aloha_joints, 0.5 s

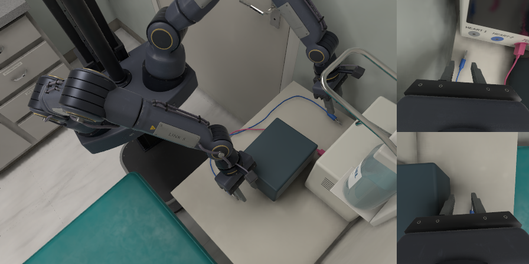R joints -33 65 0 78 -50 33 59, 569 109 868, 42 8 -91, 20 -98 0, 40. L joints 41 36 7 90 -24 22 -8, 519 508 870, 41 9 -91, 23 -97 0, 40. Torso joints 524. Base. Camera 768 -52 1717, -46 16 -87, 57 81 -15
[0.716, 0.621, 0.125, 1.564, -0.419, 0.378, -0.132, 0.36, -0.577, 1.126, 0.003, 1.365, -0.877, 0.583, 1.025, 0.36, 0.524, 0.000, 0.000, 0.000]

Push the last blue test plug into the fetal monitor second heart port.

[0.714, 0.623, 0.124, 1.564, -0.420, 0.377, -0.130, 0.36, -0.550, 0.966, -0.013, 1.680, -1.009, 0.400, 1.005, 0.36, 0.525, 0.000, 0.000, -0.001]
